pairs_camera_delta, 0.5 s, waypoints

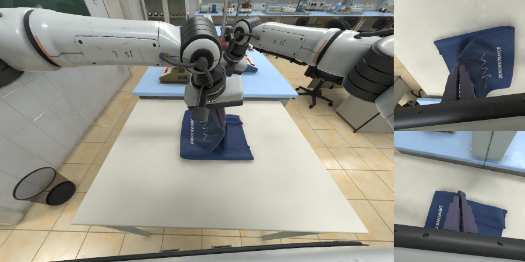R 81 -209 613, -24 29 93, 97 6 23, 5. L 80 -27 430, 29 40 87, -95 6 29, 3. Base. Head -3 48. Camera 1326, 0 -67 -74

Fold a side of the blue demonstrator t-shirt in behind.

R: position x=+26 y=+18 z=+20 rotation rx=-0.9 ry=-1.3 rz=-0.2 grip=-1 | L: position x=+28 y=+18 z=+20 rotation rx=-0.1 ry=-0.2 rz=+0.6 grip=-1 | base forward=+0 left=+0 turn_left=+0.0
